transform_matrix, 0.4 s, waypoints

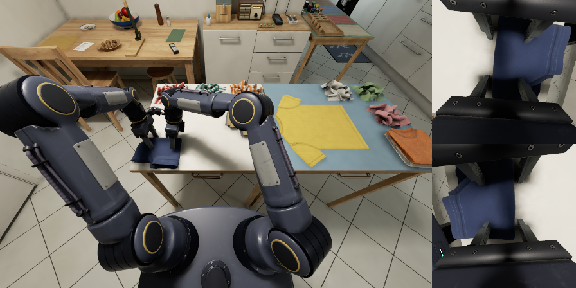R 462 195 841, -18 17 -97, 98 0 -19, 61. L 464 290 841, -18 -17 -97, -98 0 19, 62. Base. Head 0 56. Camera 44 2 1442, 56 0 -83, 0 -100 0
right matrix: 0.030 0.982 -0.184 0.462 0.985 0.002 0.173 0.195 0.170 -0.187 -0.968 0.841; gripper: 0.061
left matrix: 0.034 -0.982 -0.184 0.464 -0.985 -0.001 -0.174 0.290 0.171 0.188 -0.967 0.841; gripper: 0.062
base: 0.000 0.000 0.000
head: -0.001 0.979

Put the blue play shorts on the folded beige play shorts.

right matrix: 0.030 0.982 -0.185 0.461 0.985 0.002 0.173 0.196 0.171 -0.188 -0.967 0.837
left matrix: 0.034 -0.982 -0.187 0.463 -0.985 -0.001 -0.174 0.290 0.171 0.190 -0.967 0.837
